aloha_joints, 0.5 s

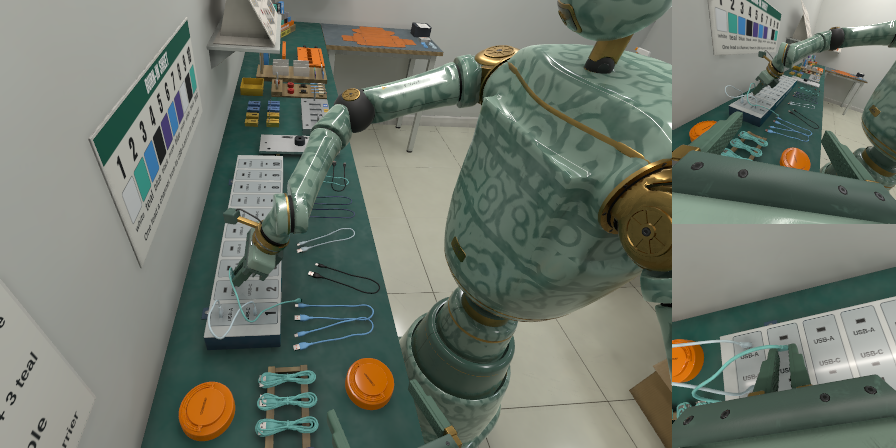R joints 80 7 -102 66 68 -72 99, 613 -33 96, 52 -3 -85, -5 -100 1, 14. L joints 3 52 4 94 157 -92 123, 409 312 227, 22 -95 -21, -97 -23 -1, 110. Torso joints 381. Base. Camera 532 495 717, -17 -73 -66, -99 15 9
[0.047, 0.911, 0.075, 1.640, 2.738, -1.612, 2.152, 1.00, 1.388, 0.127, -1.786, 1.160, 1.184, -1.259, 1.728, 0.13, 0.381, 0.000, 0.000, 0.000]

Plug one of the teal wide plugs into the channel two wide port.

[0.047, 0.910, 0.074, 1.638, 2.739, -1.614, 2.151, 1.00, 1.360, 0.074, -1.771, 1.000, 1.176, -1.175, 1.614, 0.00, 0.382, 0.000, 0.000, 0.000]
